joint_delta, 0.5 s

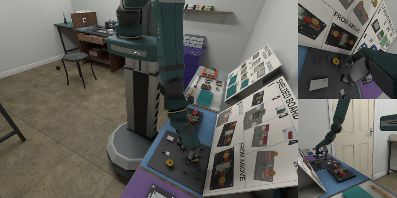R joints -50 56 103 -17 -1, 416 455 43, 1 0 -100, 63 78 1, 22, tips 15 21 124, 15 72 126, 7 44 74. Torso joints 768. Base. Camera 742 462 483, -73 -35 -58, -46 89 4

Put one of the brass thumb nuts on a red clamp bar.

R472515466514505499t500500500i500500500m500500500 B500500500
